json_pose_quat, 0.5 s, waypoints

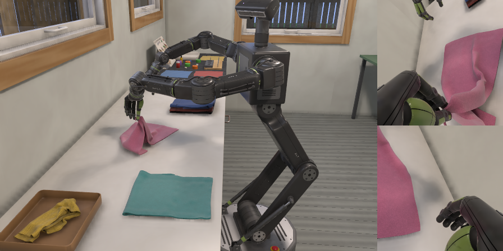R 560 -346 972, 3 -5 -100, 90 45 1, 54, tips 15 12 124, 21 81 126, 4 81 125, -13 82 122, -28 84 109. L 609 49 982, 10 2 -99, -17 98 0, 0, tips 19 -39 125, 21 -54 127, 4 -47 125, -13 -47 122, -28 -49 110. Base. Camera 536 1527 1534, -10 -92 -38, -99 11 0
{"right": {"position": [0.560, -0.346, 0.972], "rotation": [0.024, 0.527, 0.850, -0.012], "gripper": 0.054, "thumb": [0.015, 0.012, 0.124], "index": [0.021, 0.081, 0.126], "middle": [0.004, 0.081, 0.125], "ring": [-0.013, 0.082, 0.122], "little": [-0.028, 0.084, 0.109]}, "left": {"position": [0.609, 0.049, 0.982], "rotation": [0.050, -0.087, 0.995, 0.005], "gripper": 0.000, "thumb": [0.019, -0.039, 0.125], "index": [0.021, -0.054, 0.127], "middle": [0.004, -0.047, 0.125], "ring": [-0.013, -0.047, 0.122], "little": [-0.028, -0.049, 0.110]}, "base": [0.000, 0.000, 0.000]}

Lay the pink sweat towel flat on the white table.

{"right": {"position": [0.601, -0.324, 0.918], "rotation": [0.027, 0.526, 0.850, -0.011], "ring": [-0.012, 0.082, 0.122], "little": [-0.027, 0.084, 0.110]}, "left": {"position": [0.606, 0.080, 0.906], "rotation": [0.050, -0.086, 0.995, 0.006], "gripper": 0.001, "thumb": [0.021, -0.078, 0.104], "index": [0.019, -0.030, 0.115], "middle": [0.005, -0.036, 0.119], "little": [-0.028, -0.050, 0.110]}}
